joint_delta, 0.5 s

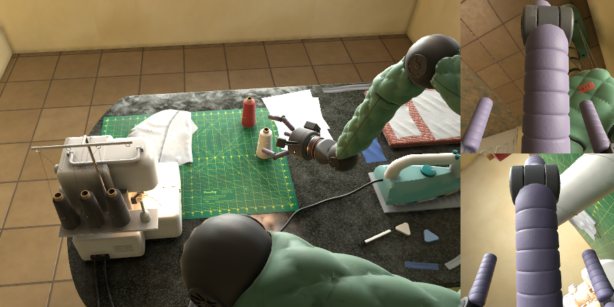R joints 64 24 31 95 -13 -60 83, 382 -731 114, 61 -73 -31, -20 24 -95, 102. L joints -28 42 -6 68 -18 86 31, 571 -20 426, 0 0 -100, 0 -100 0, 102. Torso joints 357. Camera 586 143 971, -6 -68 -73, -100 9 0

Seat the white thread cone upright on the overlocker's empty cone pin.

R492551481437508532502467 L500499500501500500500500
